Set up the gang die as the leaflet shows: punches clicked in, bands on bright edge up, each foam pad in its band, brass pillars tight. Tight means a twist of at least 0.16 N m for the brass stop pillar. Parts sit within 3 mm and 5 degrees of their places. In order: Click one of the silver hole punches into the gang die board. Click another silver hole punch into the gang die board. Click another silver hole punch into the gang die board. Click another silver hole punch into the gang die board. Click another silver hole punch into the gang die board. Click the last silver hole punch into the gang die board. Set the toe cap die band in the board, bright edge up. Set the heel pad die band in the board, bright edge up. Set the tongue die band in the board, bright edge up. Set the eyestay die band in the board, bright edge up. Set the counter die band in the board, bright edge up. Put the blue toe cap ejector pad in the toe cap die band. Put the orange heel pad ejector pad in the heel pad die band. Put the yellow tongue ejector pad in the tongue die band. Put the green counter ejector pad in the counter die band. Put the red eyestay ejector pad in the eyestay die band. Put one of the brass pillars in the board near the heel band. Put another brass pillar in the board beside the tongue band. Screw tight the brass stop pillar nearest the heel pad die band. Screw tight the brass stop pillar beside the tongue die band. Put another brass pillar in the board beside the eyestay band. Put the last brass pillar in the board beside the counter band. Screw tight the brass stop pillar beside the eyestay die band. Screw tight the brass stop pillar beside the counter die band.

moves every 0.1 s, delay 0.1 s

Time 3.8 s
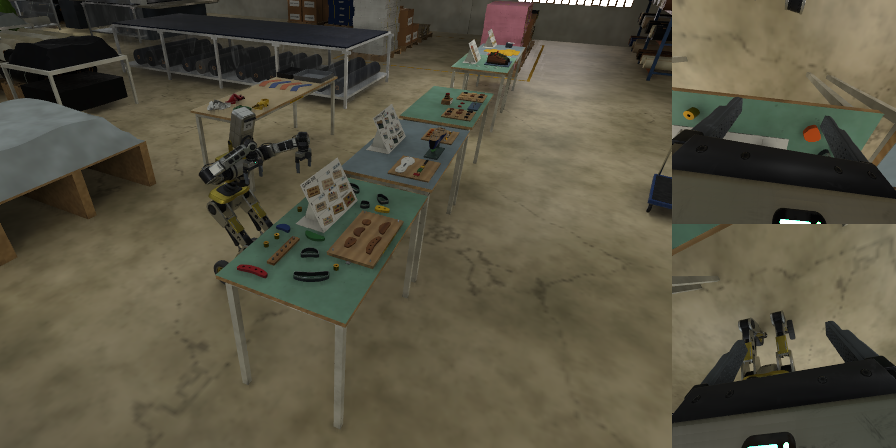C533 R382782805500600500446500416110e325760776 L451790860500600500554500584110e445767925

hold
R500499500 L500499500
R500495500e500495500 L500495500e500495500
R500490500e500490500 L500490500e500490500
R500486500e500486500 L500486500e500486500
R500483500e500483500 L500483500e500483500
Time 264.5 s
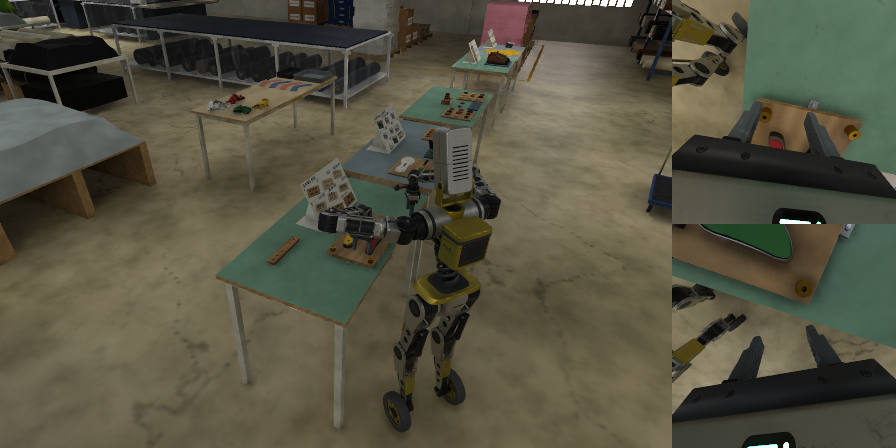C533 R606800748500600500491500600060e671730721 L534799655500600499410500544060e497721599

hold
hold
hold
hold
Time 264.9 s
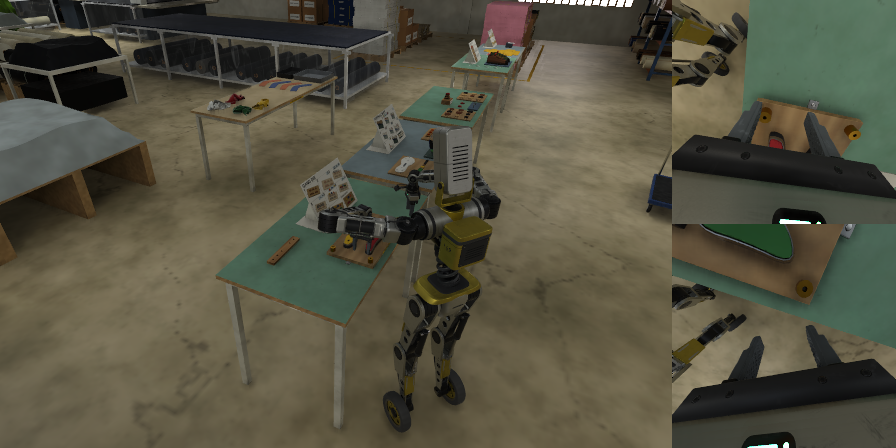C533 R606800748500600500491500600060e671730721 L534799655500600499410500544060e497721599

hold
hold
hold
hold
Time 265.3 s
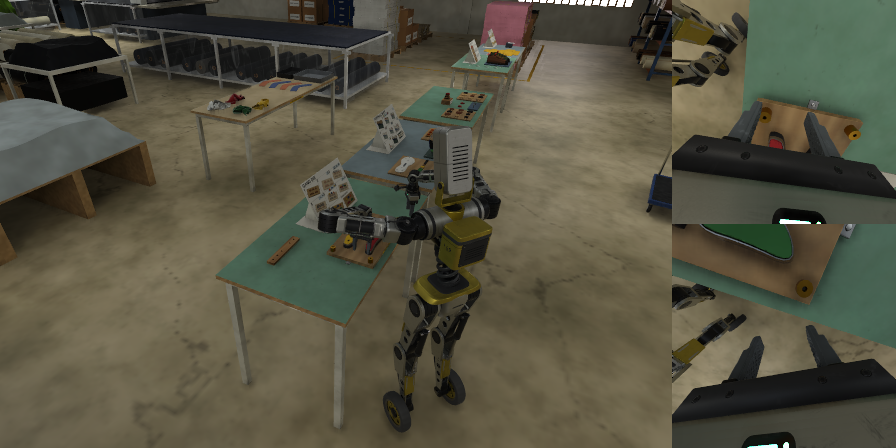C533 R606800748500600500491500600060e671730721 L534799655500600499410500544060e497721599

done
